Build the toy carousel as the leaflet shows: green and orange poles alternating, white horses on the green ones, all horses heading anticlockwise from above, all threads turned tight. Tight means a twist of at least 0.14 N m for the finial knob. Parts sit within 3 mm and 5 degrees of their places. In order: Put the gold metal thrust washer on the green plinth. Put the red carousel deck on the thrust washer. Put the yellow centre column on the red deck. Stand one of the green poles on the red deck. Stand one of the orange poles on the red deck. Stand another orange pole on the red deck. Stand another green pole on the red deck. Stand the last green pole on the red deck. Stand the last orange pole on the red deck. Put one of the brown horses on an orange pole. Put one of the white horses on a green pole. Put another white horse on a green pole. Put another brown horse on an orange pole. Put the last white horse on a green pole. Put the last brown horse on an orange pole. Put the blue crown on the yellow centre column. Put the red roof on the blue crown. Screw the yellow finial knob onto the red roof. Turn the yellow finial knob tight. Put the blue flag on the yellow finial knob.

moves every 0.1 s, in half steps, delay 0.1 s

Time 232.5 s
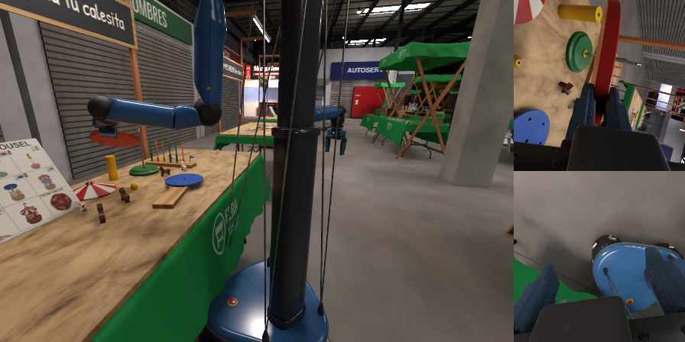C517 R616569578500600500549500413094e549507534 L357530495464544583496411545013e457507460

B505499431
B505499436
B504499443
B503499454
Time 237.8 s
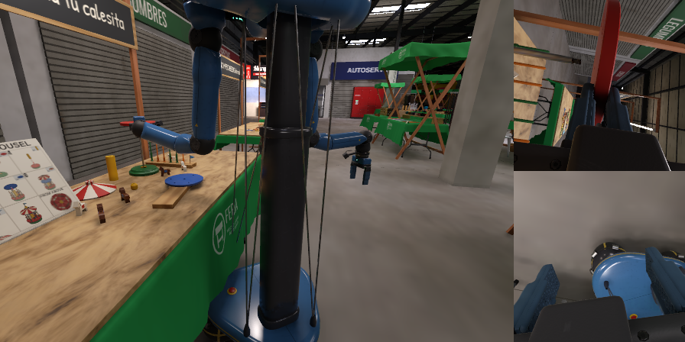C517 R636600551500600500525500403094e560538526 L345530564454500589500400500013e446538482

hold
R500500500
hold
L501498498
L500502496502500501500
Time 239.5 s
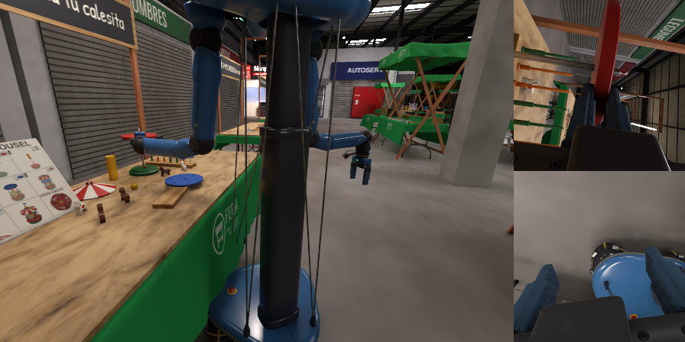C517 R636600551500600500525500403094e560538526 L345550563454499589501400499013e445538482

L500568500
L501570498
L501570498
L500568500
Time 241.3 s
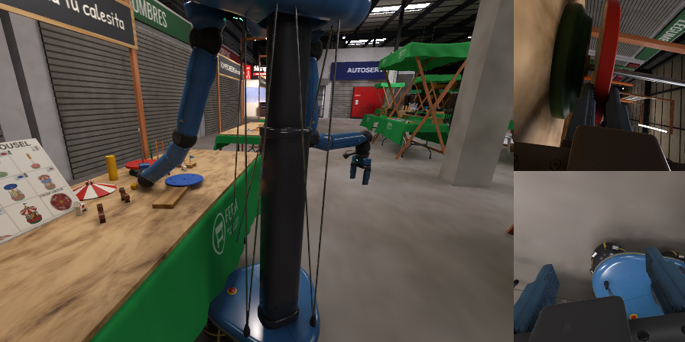C517 R636600551500600500525500403094e560538526 L345586563454499589501400499013e428533489

L501498498
hold
L500498500500500500510
L500498500500500500507
hold
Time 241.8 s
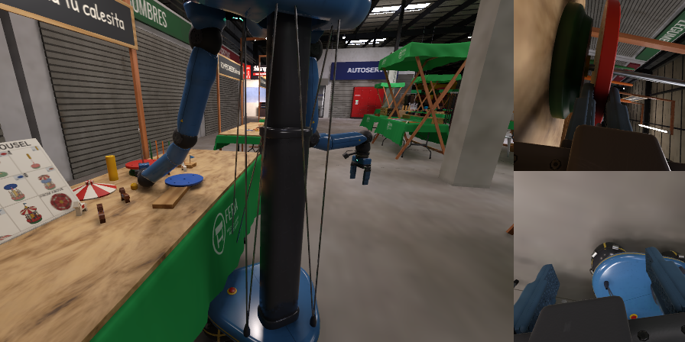C517 R636600551500600500525500403094e560538526 L345586563454500589500400500018e428533489

hold
L503500495500500500514
L506500487
L508500484
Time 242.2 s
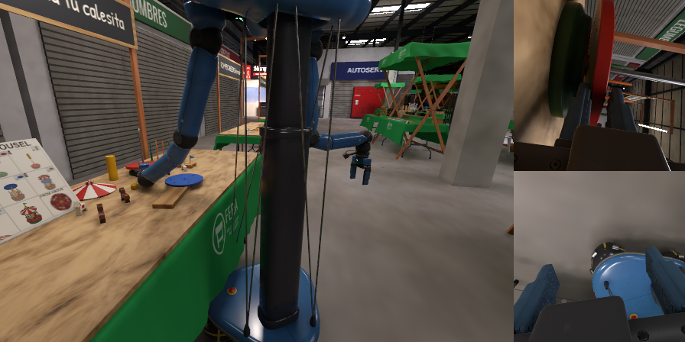C517 R636600551500600500525500403094e560538526 L345586562454500589500400500021e428533489

L509500485
L509498485
L511500481
L512496477
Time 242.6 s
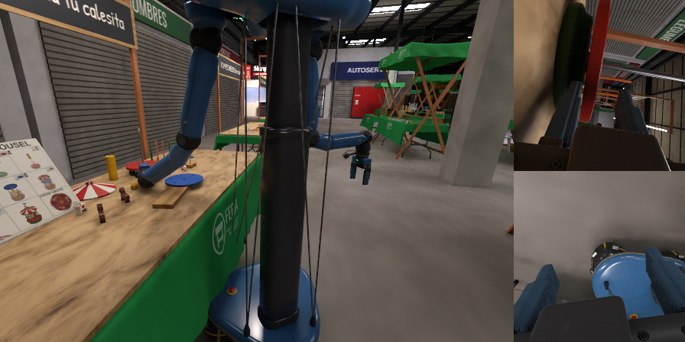C517 R636600551500600500525500403094e560538526 L347586558454500589500400500038e433535486

L514490469
L513476471499500502500
L508456479497502505500
L496450484485506514540
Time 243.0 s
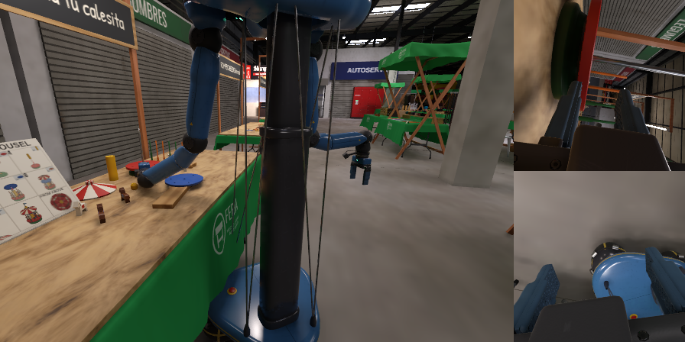C517 R636600551500600500525500403094e560538526 L350581552454500589502400501038e442537482

L481460477465512530540
L467478469451518543540
L460496466443518548540
L456508469438518552540
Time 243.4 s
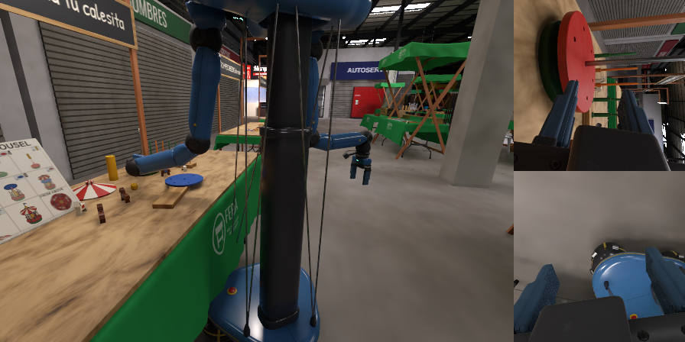C517 R636600551500600500525500403094e560538526 L345575546461516591527408528051e442537481

L455516470437518551500
L451518468435516550500
L449520465435514550500
L445518467438512549500
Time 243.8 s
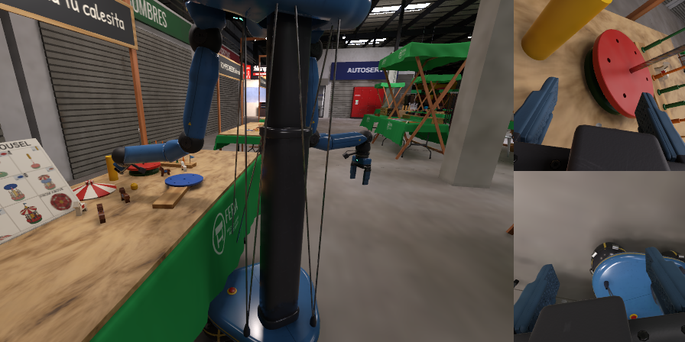C517 R636600551500600500525500403094e560538526 L333579538460547578565454561084e435536481

L441520469441510544500
L444518480452508534500
L457516498468504523500
L475510506483502513500
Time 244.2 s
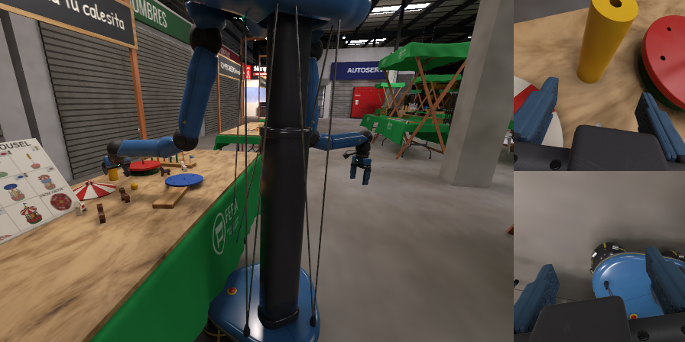C517 R636600551500600500525500403094e560538526 L322583534450561562576496565084e429534483

L491504504
hold
hold
hold
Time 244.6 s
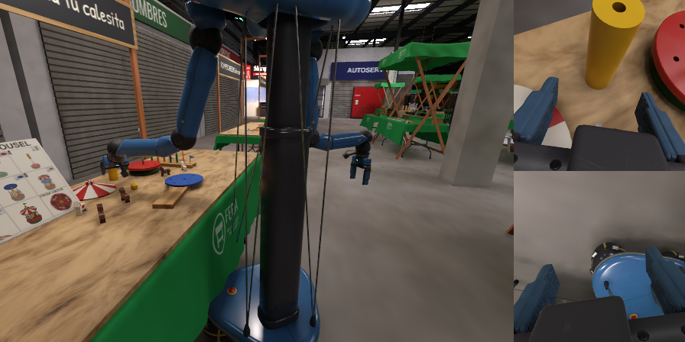C517 R636600551500600500525500403094e560538526 L321584534449561560576500565084e428534484

hold
L500502500
hold
L500502500
hold
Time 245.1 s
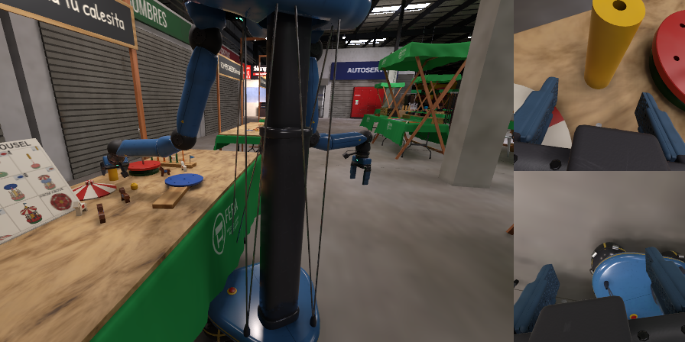C517 R636600551500600500525500403094e560538526 L320584534449561560576500565084e428534484

hold
hold
L490504513
L481510524497500501500
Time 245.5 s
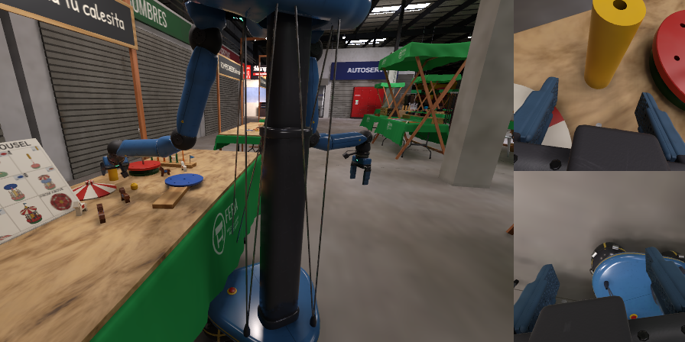C517 R636600551500600500525500403094e560538526 L320585536449561560576500565084e427533484

L476514528
L476514528
L479512527
L482510522
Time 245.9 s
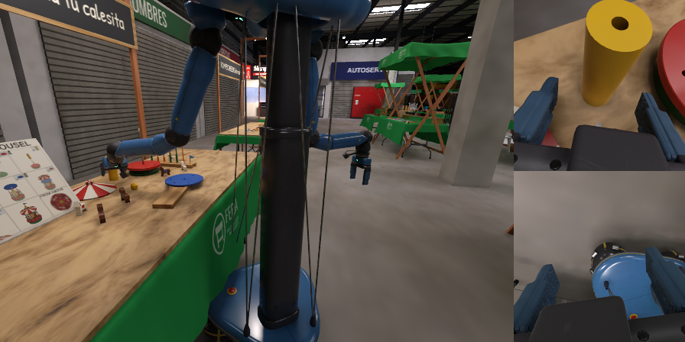C517 R636600551500600500525500403094e560538526 L314588542449562559576501565084e419530488

L484508518
L487508518
L488508516
L488506512
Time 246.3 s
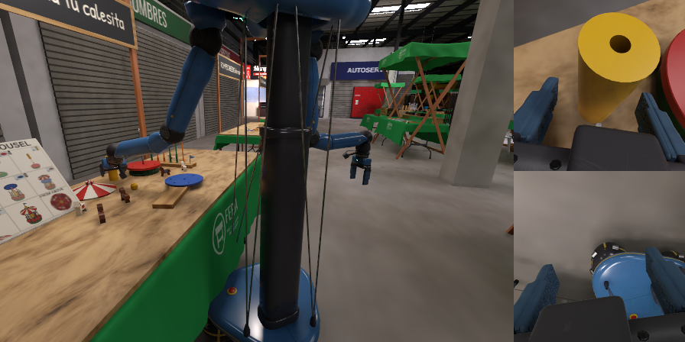C517 R636600551500600500525500403094e560538526 L311590546449562559576501565084e414527490

L494504506
hold
hold
L500498500500500500460
L500500500500500500460
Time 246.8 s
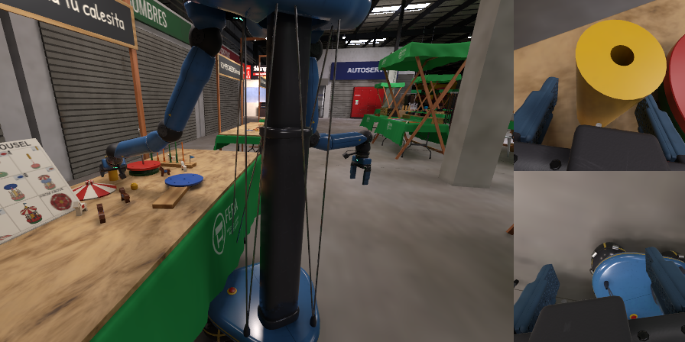C517 R636600551500600500525500403094e560538526 L310590546449562559576501565084e413527491

L500500500500500500460
hold
L500500500500500500460
L500500500500500500473
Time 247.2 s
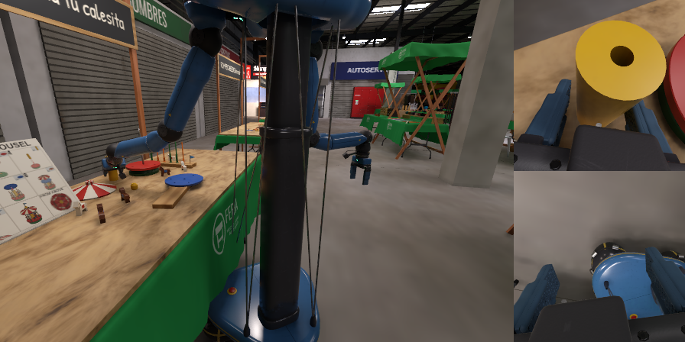C517 R636600551500600500525500403094e560538526 L310590547449562559576501565045e413527491

hold
hold
hold
hold
L500496500
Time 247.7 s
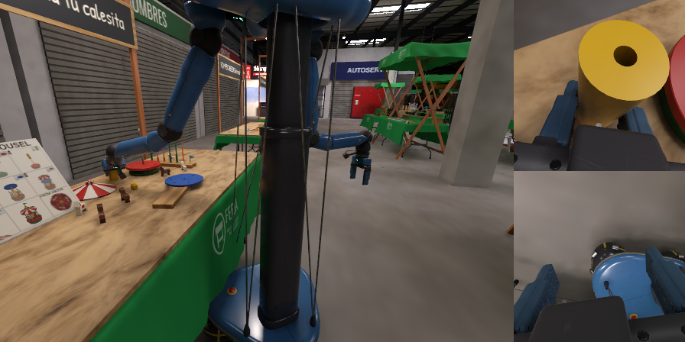C517 R636600551500600500525500403094e560538526 L310590547449562559576501565043e413527491

L502480501
L504460505
L511434516500504500500
L518414527500508500500
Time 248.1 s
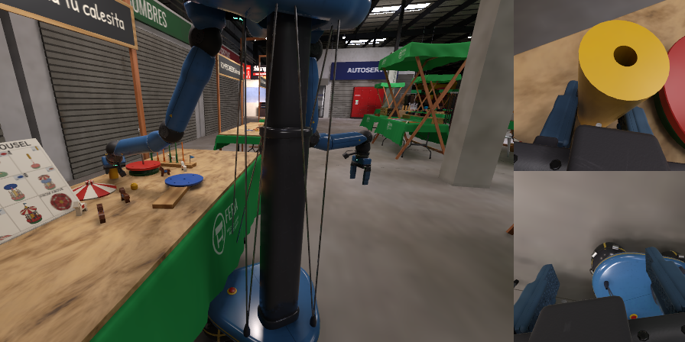C517 R636600551500600500525500403094e560538526 L311584547449562559576501565043e416528490

L524404533502512501500
L525400536502514501500
L528400538500516500500
L528400538501518498500
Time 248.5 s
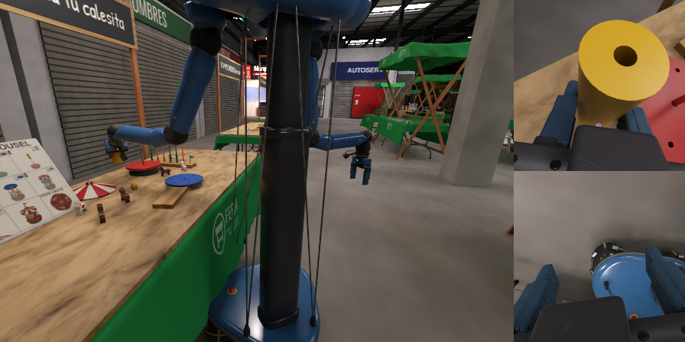C517 R636600551500600500525500403094e560538526 L316563555454562564582501558043e419530491

L530398539501518498500
L531398537500518500500
L532398536500518500500
L534402537503516499500
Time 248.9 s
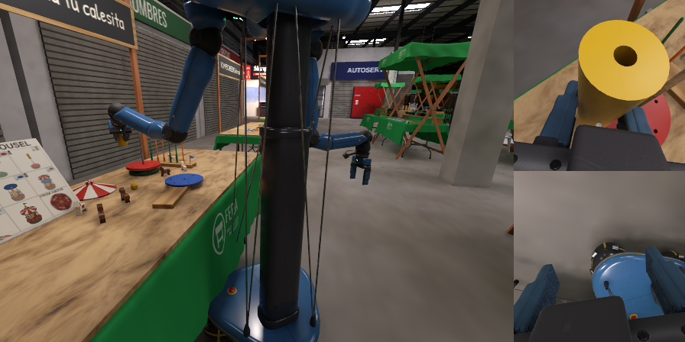C517 R636600551500600500525500403094e560538526 L323541563463562569588501547043e415527495

L538416546503510499500
L538432553
L536456561
L531480561
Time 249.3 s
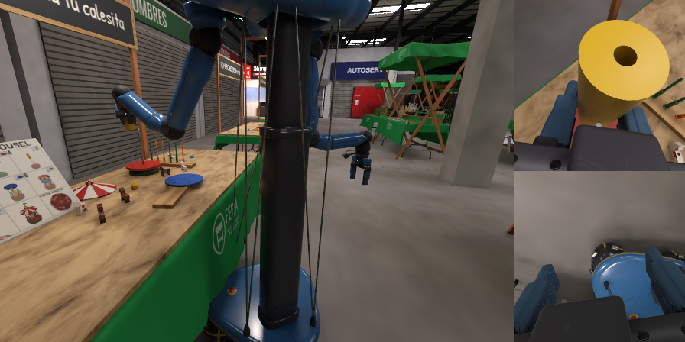C517 R636600551500600500525500403094e560538526 L331524574467561572591500542043e414525500

L523502544
L512516523
L504514509
hold
